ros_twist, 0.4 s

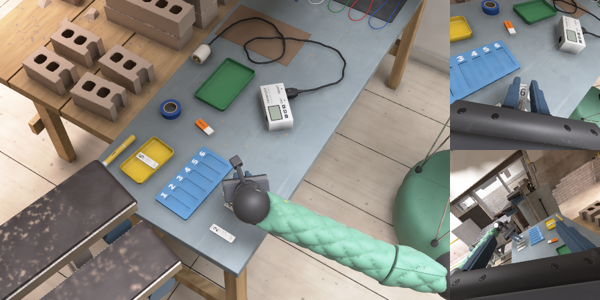R 671 -387 317, 86 51 -7, 47 -83 -30, 110. L 919 -29 73, -16 -74 -65, -98 21 0, 19. Camera 1200 737 1424, -17 -53 -83, -94 34 -3

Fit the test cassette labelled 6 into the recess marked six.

right_twist: {linear: {x: 0.000, y: 0.000, z: 0.000}, angular: {x: 0.00, y: 0.00, z: 0.00}}
right_gripper: {position: 0.110}
left_twist: {linear: {x: 0.048, y: -0.119, z: -0.002}, angular: {x: 0.01, y: -0.01, z: 0.72}}
left_gripper: {position: 0.000}
